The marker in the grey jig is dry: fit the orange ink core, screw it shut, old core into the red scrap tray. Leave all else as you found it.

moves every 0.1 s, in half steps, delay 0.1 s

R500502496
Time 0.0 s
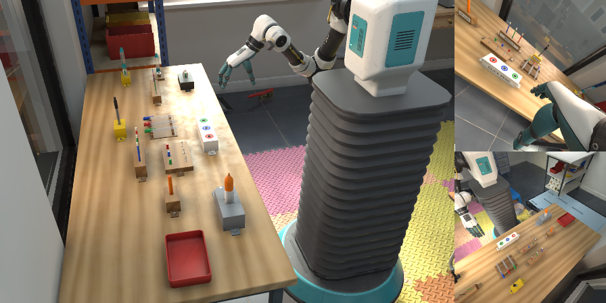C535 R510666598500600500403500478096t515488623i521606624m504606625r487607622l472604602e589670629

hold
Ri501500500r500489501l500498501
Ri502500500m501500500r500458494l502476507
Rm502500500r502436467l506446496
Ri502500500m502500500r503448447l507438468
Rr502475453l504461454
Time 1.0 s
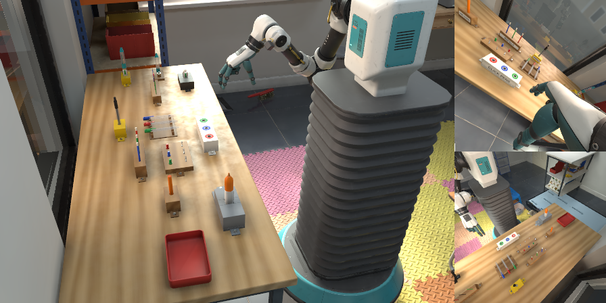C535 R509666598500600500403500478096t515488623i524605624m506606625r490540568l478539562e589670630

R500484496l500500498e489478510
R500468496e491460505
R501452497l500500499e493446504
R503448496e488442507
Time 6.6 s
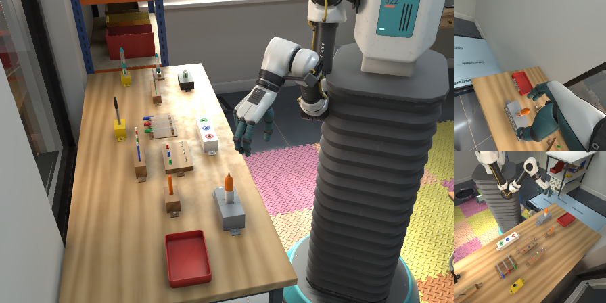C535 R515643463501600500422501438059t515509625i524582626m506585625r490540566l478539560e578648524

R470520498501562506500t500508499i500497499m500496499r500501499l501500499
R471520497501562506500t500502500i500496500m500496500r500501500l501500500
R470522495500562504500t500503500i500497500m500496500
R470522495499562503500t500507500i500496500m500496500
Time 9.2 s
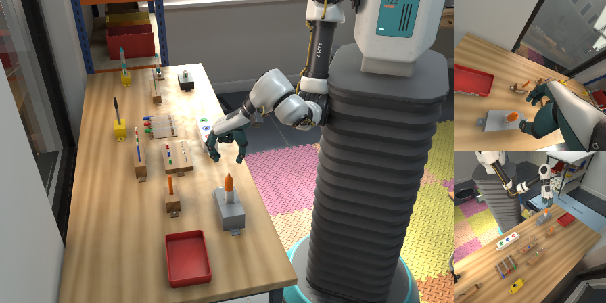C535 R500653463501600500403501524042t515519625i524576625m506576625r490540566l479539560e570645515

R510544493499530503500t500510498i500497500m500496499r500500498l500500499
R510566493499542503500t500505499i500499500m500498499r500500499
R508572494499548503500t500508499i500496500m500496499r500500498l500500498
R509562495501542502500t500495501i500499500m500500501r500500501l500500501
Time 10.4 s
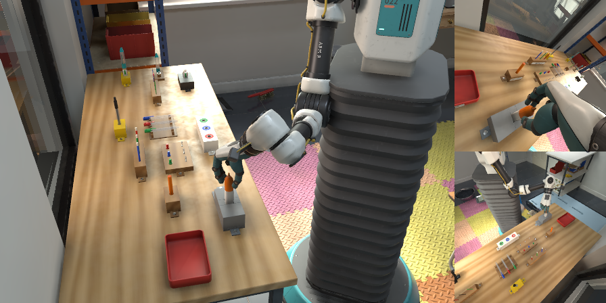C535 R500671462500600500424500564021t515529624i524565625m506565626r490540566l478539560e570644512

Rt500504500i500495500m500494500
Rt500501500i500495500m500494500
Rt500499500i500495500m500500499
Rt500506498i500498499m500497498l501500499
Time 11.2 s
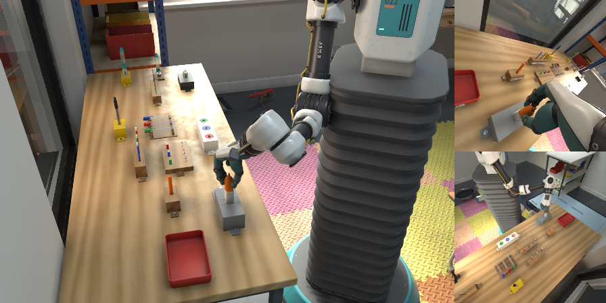C535 R500671462500600500423500564015t516531624i524560625m506561625r490540563l479539557e570644512

Rr500500497
hold
Rt501515496r500500497l500500498
Rt501515495i499493498l500500498
Rr500501497l500500498
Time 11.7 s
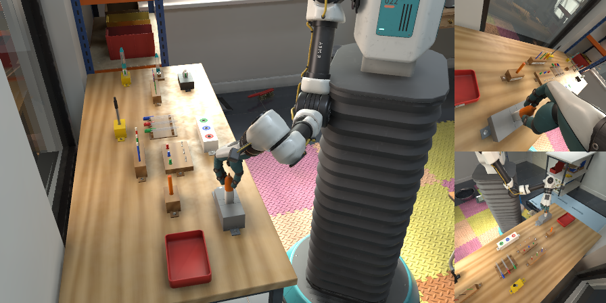C535 R501671462500600500423500564014t516531624i524560625m506561625r490540560l479539554e570644512

Rt501516495m499491497l500501498
R505502497498476501500i498493497m499491496
R505502497498432501500r499501499
R506502499500396500500t501517494i498492497m500491496l500501499
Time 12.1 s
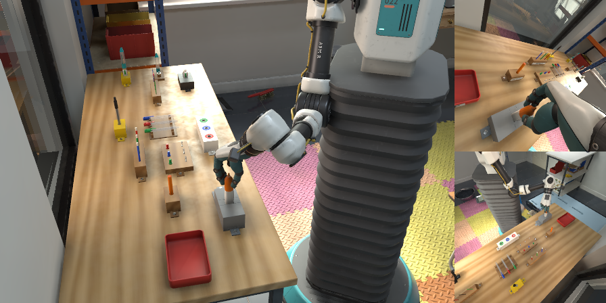C535 R500671462500600500418500557014t516531624i524560625m506560625r490541557l479540552e572646516

R508502498501380502500r499501499
R507502496499380503500t497520493i499490497r500501499l500501499
R509502495498380501500r500502499
R509502495498380501500t495520493
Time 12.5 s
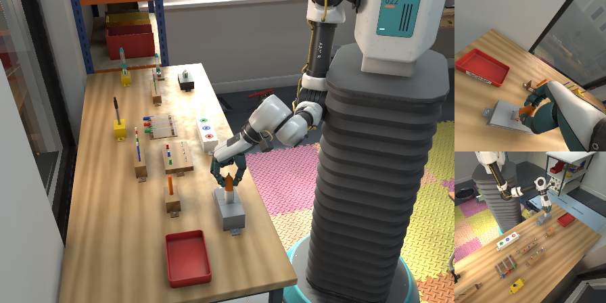C535 R500671463500600500402500481014t519531624i524560625m506559625r490542556l478541551e570649536

R509502495498380501500
R510502497500384500500
R508502498500390500500
R509504500500394500500
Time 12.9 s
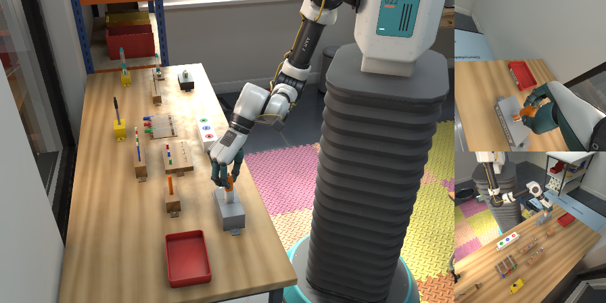C535 R500671462500600500446500416014t515531624i524559625m506561625r490543556l478541551e547640558

R509504500502400499500
R507504501502404499500
R505502502502406499500t502519494i498493498m499489496
R504500503502406499500
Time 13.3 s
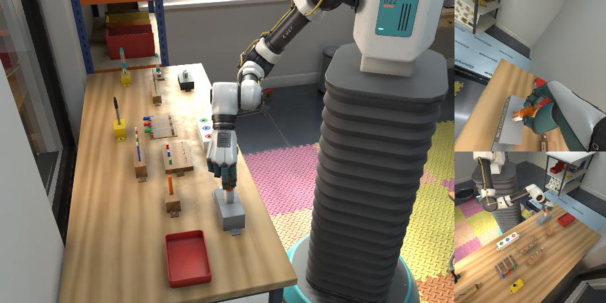C535 R501671462500600500511500401014t514531624i524559625m506561625r490543556l478541551e527626563

R506496499500402500500
R510492497498394501500
R512486493497386504500t500514496i499494498m500493497
R511482492497380504500t500504499i500498499m500498499
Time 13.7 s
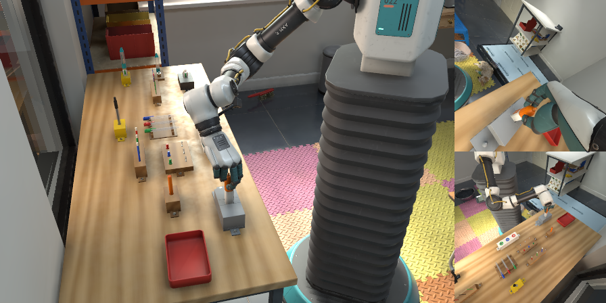C535 R500671462500600500571500429014t516532624i524560625m505560625r490543556l478541551e523626547

R512480489497386506500t500498500i500501500m500501500
R512478489496426505500t499496500i500503500m500503500
R513480491496478505500t499495500i500506500m500507500
R509482495496540505500t498492500i500511500m500510500r500500503l500499501
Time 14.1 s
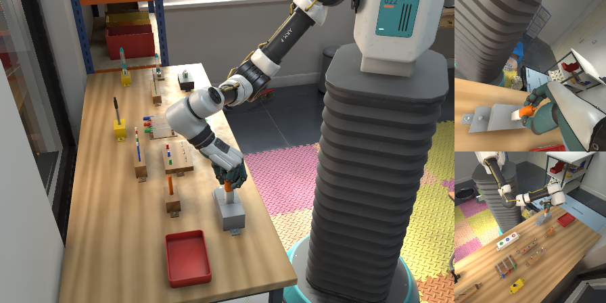C535 R501671462501600500598499481019t516528624i524562625m505562625r490543556l478541551e526629530

R509484500497586506500i499508500m501507500r500499504l500498505
R507486501498608505500t500497500r500498507l500499504
R506490499497610504500r500499504l501499506
R504496498499606503500t500501500
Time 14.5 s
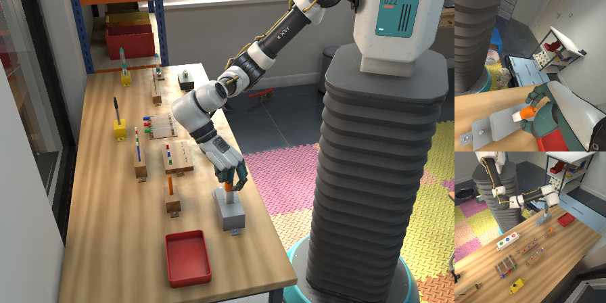C535 R501672463501600501571500429034t515522624i523571625m506571625r490542561l478540555e523625553

R504498498499598503500r500500502l501499504
R506502499501596502500l500500502
R507504501501596502500r500500502
R507506501501596502500r500500502l500500501
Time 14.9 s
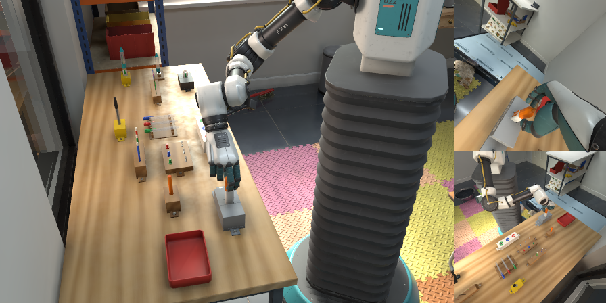C535 R500671462501600499510499401033t515522624i523571625m506571625r490541564l479539559e529627564

R509506500501598502500r500499501
R510508497502602499500r500499501
R512508493502608499500r500499501
R512508493503614501500
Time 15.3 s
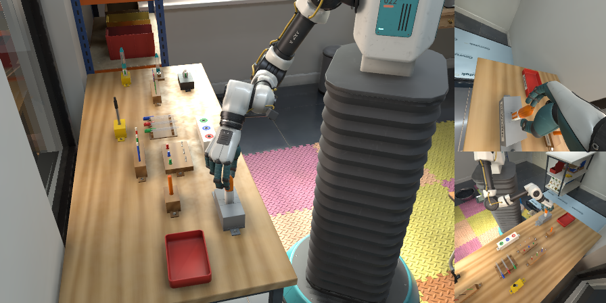C535 R500670463501600498444499417033t515522624i523571625m506571625r490541565l478539560e553644554

R512508493503616501500
R511506494503616501500
R509506495503616501500
R509504495504616503500t500504500i500497500m500496500
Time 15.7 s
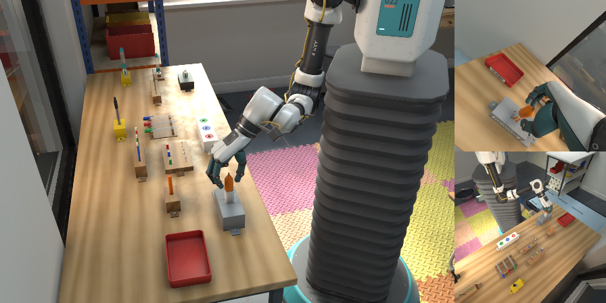C535 R500671462501600498401500483033t515522624i523571625m506571625r490540566l478539560e573649530

R508504498503616501500t500505500i500495500m500495500
R508502498503614501500t500505500m500495500
R506500499503580501500t500504500i500495500m500495500
R506500499503538501500t500504500i500495500m500495500
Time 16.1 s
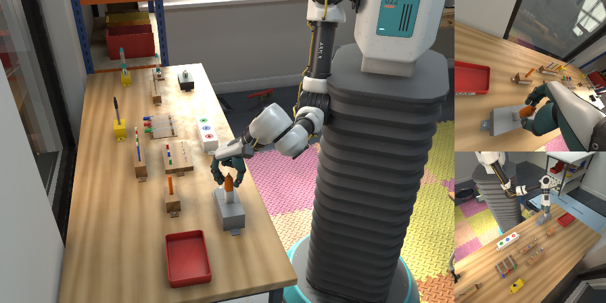C535 R500671462500600499418500558024t515527624i523567625m506566625r490540566l478539560e571645513

Rt500504500i500495500m500495500
R508502498t500504500i500495500m500495500
Rt500499500i500495500m500497500
Rt500507498i500497499m500497498
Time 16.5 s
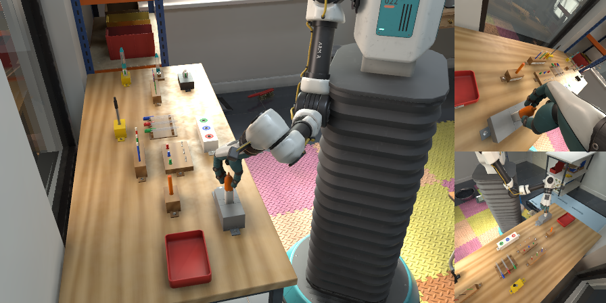C535 R500671463500600500424500565017t515529625i523562626m506561626r490540566l478539560e570644512

Rt501515496i499495498m500494497r500500497l501500497
Rt502523493i499493497m499492496
Rt502521493r500500497
Rt502520493i498490497m499490496r500500497l501501497
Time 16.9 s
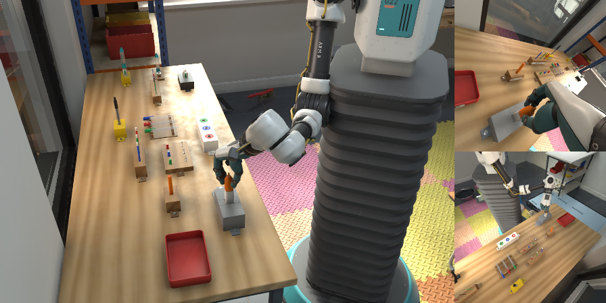C535 R500671462500600500424500565014t515532624i524561625m506560625r490540563l479539557e570644512

R508502498501480502500r500500497
R508502498500440500500
R508502498498402501500i498489496r500500497l500500498
R508502498498386501500
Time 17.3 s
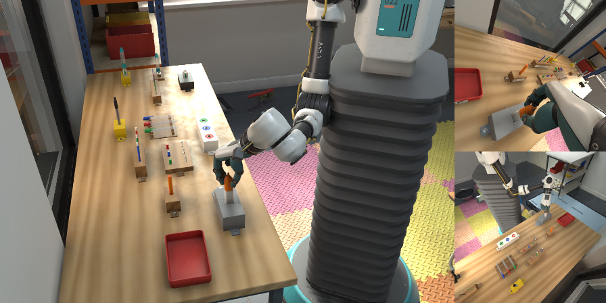C535 R500671462500600500410500543013t516532624i523561626m505560625r490540561l479540555e573647520

R508502498499382503500
R509502495499380503500t499519493r500501498l500501498
R509504495498380501500
R511504494500380500500
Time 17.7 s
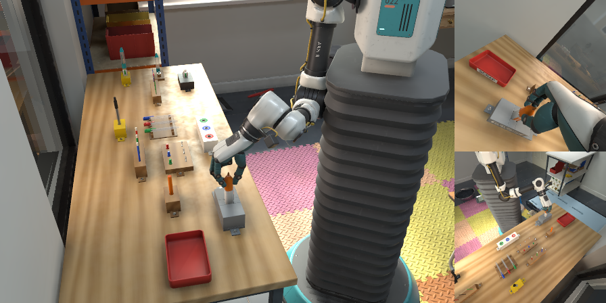C535 R500671463499600499406499465013t517532624i523561625m505559625r490541558l479540552e567649541

R510502497500384500500r500501499l500501499
R510502497500390500500
R508502498499394498500
R511504499501398497500t498519493i499490497r499501499
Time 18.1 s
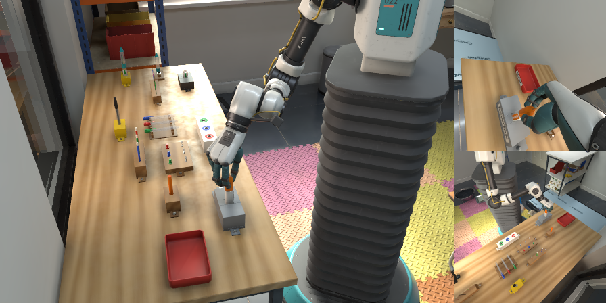C535 R500671462500600499458499409013t517532624i523561625m505559625r490542557l478541551e542637561

R509504500502402499500
R507504501502404499500
R505502502502404499500
R507496501500402500500
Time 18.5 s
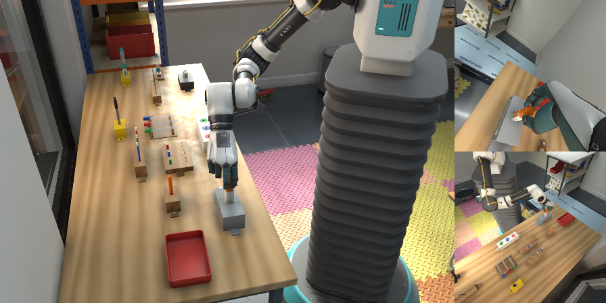C535 R501671462500600500524500403013t515531624i524559625m505559625r490542556l478542551e525625561

R510492497498396501500
R511488494497388504500t500516495i498493498m500493497
R511484492496380505500t500506498i499497499m500497499
R512480489497382506500t500499500i500501500m500501500
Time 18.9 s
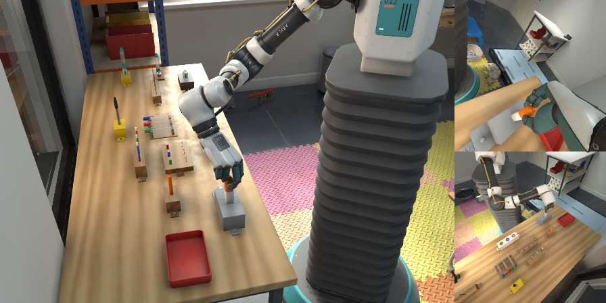C535 R500671462500600500581500442013t515532624i524560625m505560625r490542556l478542551e524627542

R514478488496418505500t499496500i500502500m500503500
R513478491496466505500t499495500i500504500m500505500
R511482494496530505500t499491500i500510500m500511500r500498503l500499503
R510484497497580506500m501509500r500498506
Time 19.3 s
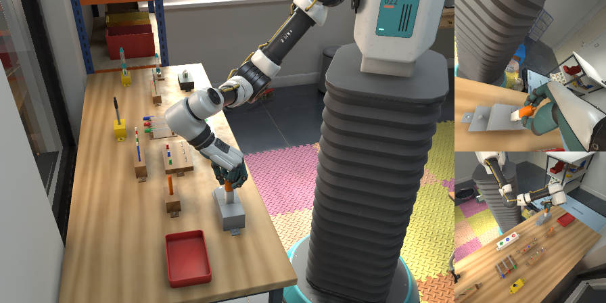C535 R501671462502600500598498479021t515527624i524564626m505563625r490542556l478542551e526629533

R509486500498606505500t500496500i500506500r500500505l501498506
R506490499497612504500t500500501r500500503
R504496500499608503500t500501500r500500502l500500503
R504500498499602503500r500500502l500500502
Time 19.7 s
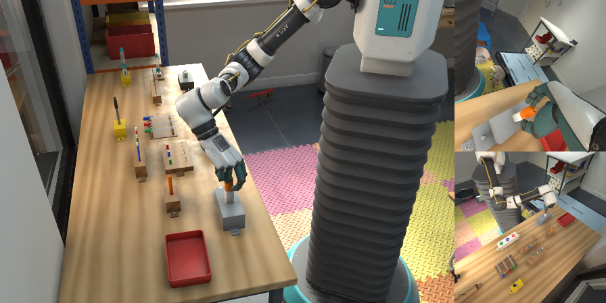C535 R501671463501600501560500420034t515522625i524571626m506571625r490541562l479539557e522624557

R505502497499596503500r500500502l500500502
R506504499501594502500r500500502
R507506501501594502500r500500502
R509506500501598502500
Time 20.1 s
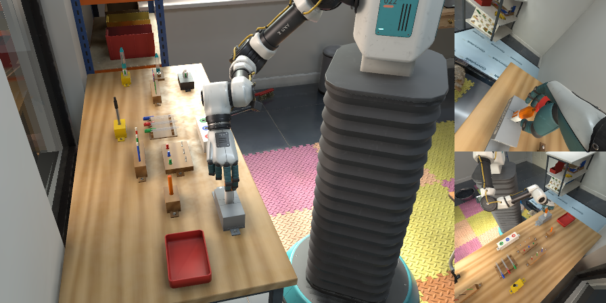C535 R500670462501600499498499400034t515522624i524571626m506571625r490541564l478539559e532630564

R510506497501602502500r500500501
R512506493502608499500
R512508493502614499500
R512508493503616501500
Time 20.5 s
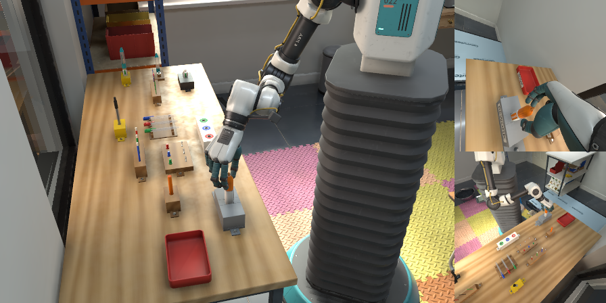C535 R500670463501600498432500427034t515522624i524571626m506571625r490541565l478539559e559646549

R511506494504616503500
R511506494503616501500
R509504495501618502500t500501500i500498500m500499500
R508504498501618502500t500504500i500494500m500495500
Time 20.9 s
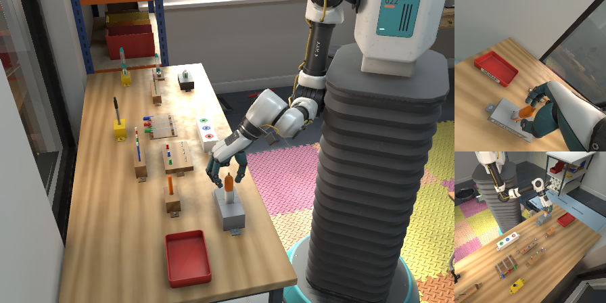C535 R500671462501600499400501498034t515522624i524571626m506571625r490541565l478539559e574648526

R508502498503618501500
R508500498503590501500t500504500i500494500m500495500
R508498498504546503500t500504500i500494500m500495500
Ri500494500m500495500
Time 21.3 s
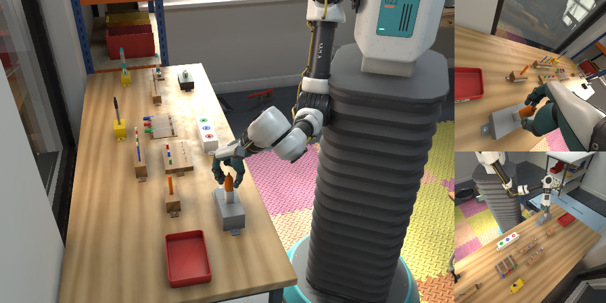C535 R500671462499600499422500563024t515527624i524564626m506566625r490541565l478539559e570645512

Rt500504500i500494500m500495500
R507502496500498500500t500504500i500494500m500495500
Rt500499500i500499499m500495500
Rt500504499i499496498m500498499
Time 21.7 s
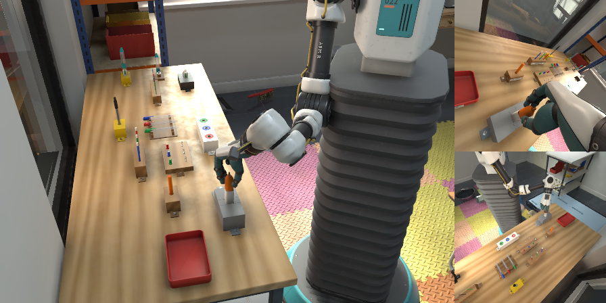C535 R500671462499600500424499565017t515529625i525560626m506561626r490541565l478539559e570644512

Rt501513496i498493497m500496497r500500498l501500498
Rt502519494i498491497m500494496r500500497
Rt501515496i498492498m500495498l501500497
R506502499500488500500r500500497
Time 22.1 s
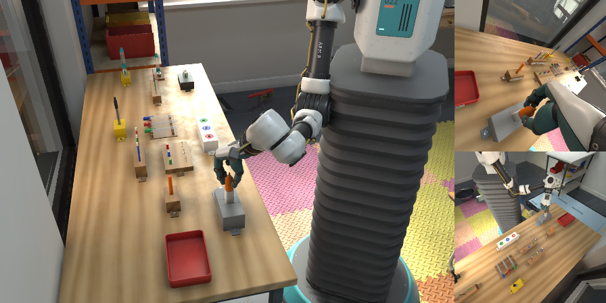C535 R500671462499600500424499565015t515530624i524559625m506560625r490541563l479540557e570644512

R506502499500448500500i498491497r500500497l501500498
R506502499500408500500t501514496m499493497l500500498
R508502498498386501500t501515496r500500497l500500498
R510504497498382501500t502517495i499490497l500500498
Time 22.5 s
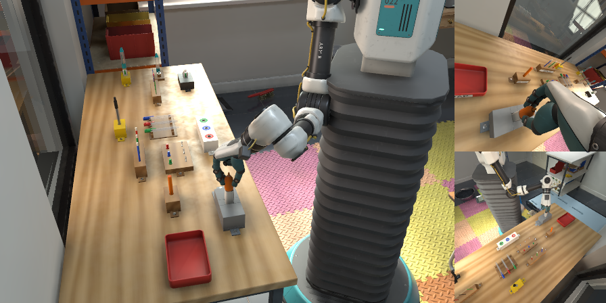C535 R500671462500600500404500529015t515530624i524559626m506560625r490540560l479540555e574648523

R510504497499380503500t502519494m500493497r500501497l500501498
R510504497499380503500t502520493i498489496l500501498
R512504496498378501500m500492496r500501498l500501498
R512504496500380500500t501519494r500501498
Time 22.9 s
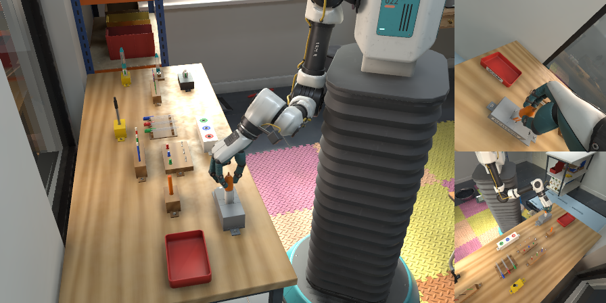C535 R500671462499600499413499450014t516530624i525559626m506560625r490541557l478541552e563648546

R510504497500388500500
R508504498500392500500
R509504500501398497500
R509504500502402499500
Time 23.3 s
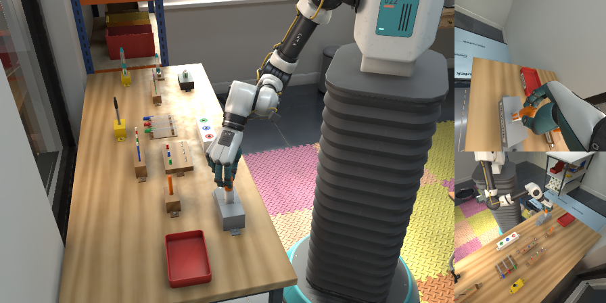C535 R500671462500600499472499404014t515530624i524559626m506560625r490542556l478541551e537633563

R508504503502404499500
R505504504502404499500
R507498501500404500500
R508492498498398501500
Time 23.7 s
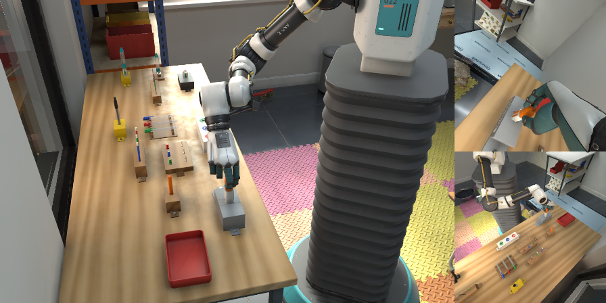C535 R501671462500600500536500407014t515530624i524558625m506560624r490542556l478541551e523624559

R511488494496388502500t501517495i498491497m500493498r500501500l500501500
R511484492497382504500t500508498i499496499m500497499
R511480490496380505500t500499500i500500499m500500499r500499500l500499500
R512480489494408506500t500497500i500502500m500502500r500499500l500499500
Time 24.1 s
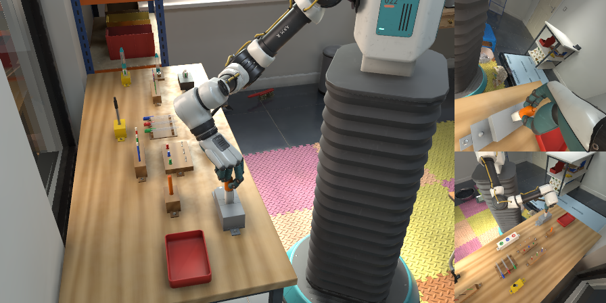C535 R500671462500600500589500454015t515530624i524560626m506560625r490543556l478542551e525628536

Rt500495500i500503500m500504500
R512482493496516505500t499492500i500511500m500510501r500499502l500500502
R510482497496572505500t499493500i499511500r500499506l501499505
R506484499497602506500t500497500i499507499r500499505
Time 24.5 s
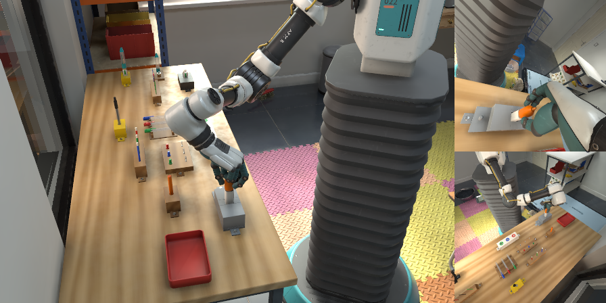C535 R501672462502600501595498468028t515524624i525567626m506567625r490541557l478541552e525628538

R506488499498612505500i499502500
R505494497499608503500r500500502l500500502
R505500497499602503500t500501500r500500502
R505500497499596503500l500500502
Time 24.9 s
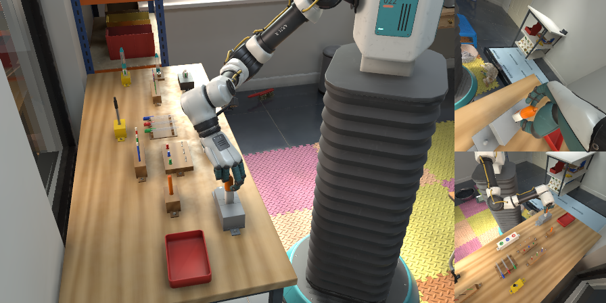C535 R501671463502600501548500412034t515522624i523571626m506571625r490540562l478540557e523624559

R506502499499594503500r500500502
R507504501500594500500r500500502l500500502
R509506500500598500500r500500502
R510506497501602502500l501500501
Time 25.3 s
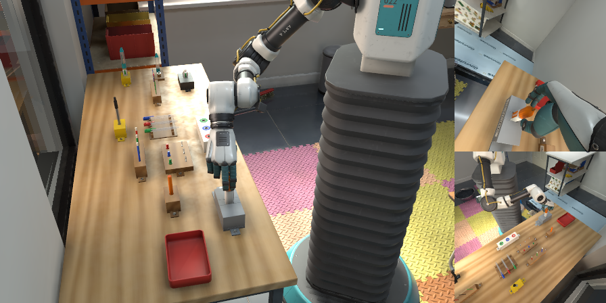C535 R500670462501600499484499401033t515523624i523571626m506571625r490540565l478539559e536633563

R512506493501606502500
R514506493503612501500
R512508493503616501500
R511506494501616502500
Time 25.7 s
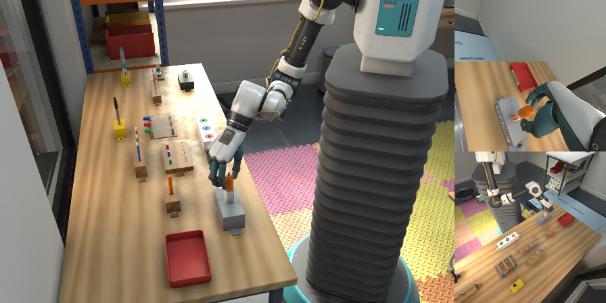C535 R500670463501600499421500439033t515523624i523571626m506571625r490540565l479540559e564648544

R509506495501616502500
R509504495501616502500
R507502496503616501500t500504500i500494500m500495500
R507502496503618501500
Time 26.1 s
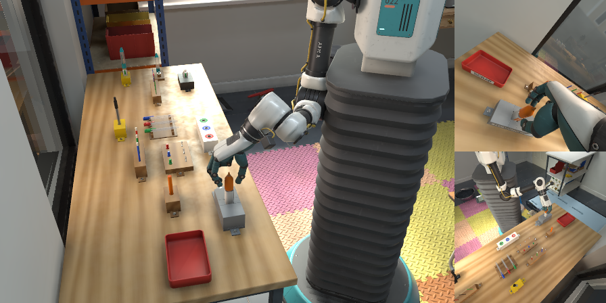C535 R500671463500600499401500515033t515523624i523571626m506571625r490540565l479540559e574648522

R507500496503598501500t500504500i500494500m500495500
R505500497502556504500t500504500i500494500m500495500
R506500499501518502500i500494500m500495500
Rt500504500i500494500m500495500
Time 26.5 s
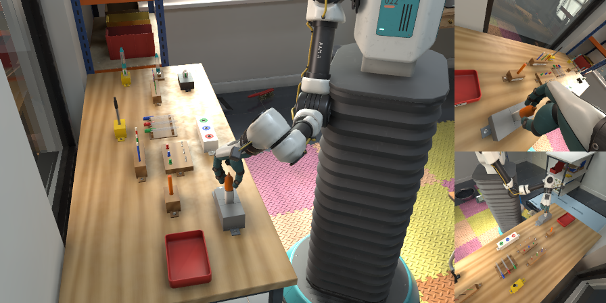C535 R500671462499600500424499565021t515528624i523563626m506564625r490540565l479540559e570644512

Rt500504500i500494500m500495500
Rt500499500i500499499m500495500
Rt500504499i500496499m500498499
Rt501512496i499493497m500496497r500500498l500500498
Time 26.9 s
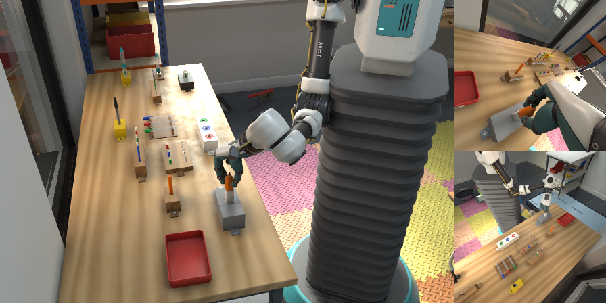C535 R500670463499600500424500565017t515528625i524560626m506560626r490540565l479540559e570644512

Rt501516496i498492498m500495497r500500497
Rl500500497
R506502499500492500500i498492497m500494497r500500497
R506502499500456500500i499491497r500500497l501500498
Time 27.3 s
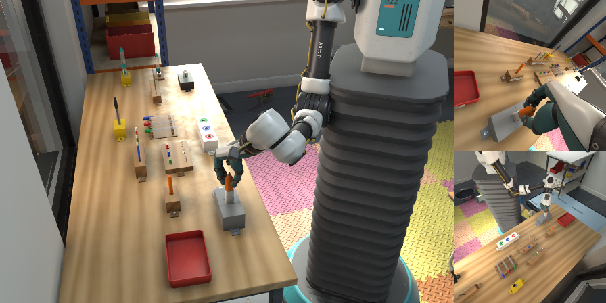C535 R500671462499600500424500565014t515531624i524559626m506560625r491540563l479540557e571645512

R505504497500416500500l501501498
R508504498501388502500m500494498r499500497l501501498
R510502497499380503500t501516495i498491497m500493497l500500498
R510502497498378501500t501518494i498490496m499492497r500501497l500500498
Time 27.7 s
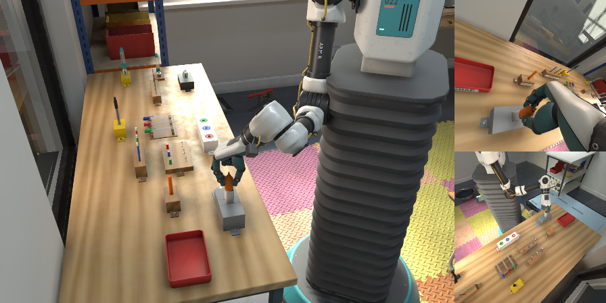C535 R500671462500600500401500513014t516530624i525559626m506560625r490540560l479540554e574649527

R509504495498380501500t501520493i497489496m499491496r500501498l500500498
R511504494498380501500
R512504496500382500500r499501499l500501499
R510502497500386500500l500501499
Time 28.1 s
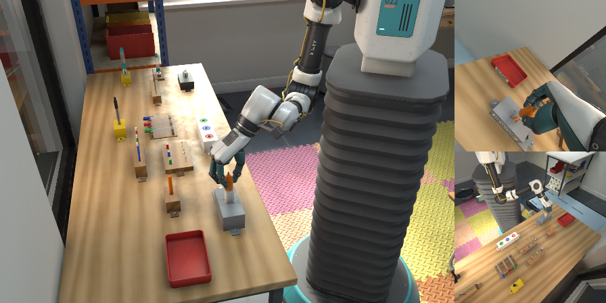C535 R500671462500600499423499437013t516531624i524559626m506559625r490541557l479540552e558646550

R509504500500392500500
R509504500500396500500t501519494r500501499l500501499
R509504500502402499500
R507504501502406499500
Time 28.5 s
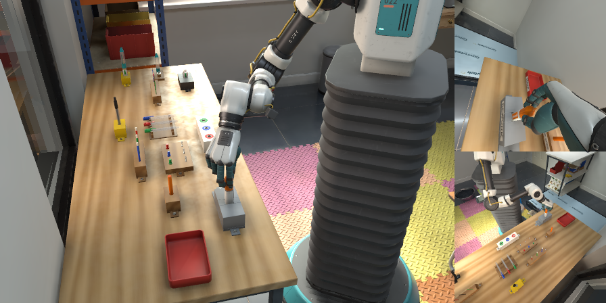C535 R500671462500600499485499401013t516531624i524559626m506559625r490542556l478542551e533630563

R505504502502406499500
R507498501502406499500
R509494500500400500500
R512490496498390501500
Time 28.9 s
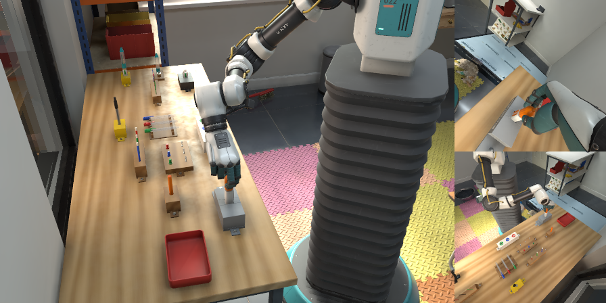C535 R500671462500600500548500412013t515531624i524559626m506559625r490542556l478542551e523624556

R512486493497382504500t500510497i499494498m500496498
R511482490496378505500t500499500i500499500m500499500
R512480489496402505500t500497500i500502500m500502500
R512478489496446505500t499495500i499504500m500504500
